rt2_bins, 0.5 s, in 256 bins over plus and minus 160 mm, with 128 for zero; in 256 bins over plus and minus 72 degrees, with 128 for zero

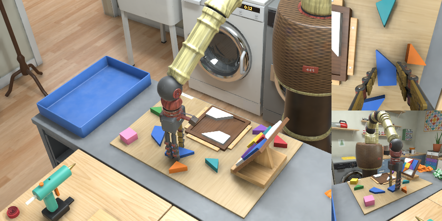R 698 -387 37, 0 0 -100, 99 -10 0, 49. Camera 1734 113 1194, -68 -35 -64, -37 92 -10

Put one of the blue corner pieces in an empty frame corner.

0 127 128 137 128 128 128 172
